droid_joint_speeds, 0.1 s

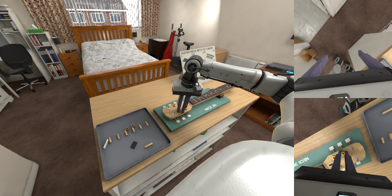R joints 67 82 -63 110 -92 94 -113, 384 -425 63, 0 0 -100, 64 77 0, 15. L joints 121 59 -104 100 -72 100 -92, 439 322 202, 0 0 -100, 74 -68 0, 128. Torso joints 371. Base. Camera 142 -46 472, 66 -42 -62, -54 -84 0

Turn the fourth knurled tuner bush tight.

[0.70, 0.04, -0.77, 0.00, 0.07, -0.10, 1.79, 1.00, 0.00, 0.00, 0.00, 0.00, 0.00, 0.00, 0.00, 0.00, -0.001, 0.000, 0.000, 0.00]
